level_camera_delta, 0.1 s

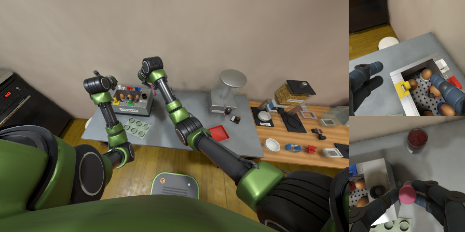R -145 549 573, 11 94 32, 97 -3 -23, 15, tips 0 -17 145, 12 15 146, -12 15 146. L -425 536 536, -54 74 39, 58 0 81, 69, tips 0 44 145, 12 -43 147, -12 -43 147. Base. Camera 808, 0 85 53, 100 0 0

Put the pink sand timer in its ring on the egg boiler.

R438497508500489501485t500512495i500491496m500489496 L500500500500500500501t500500500i500500500m500500500 B500500500
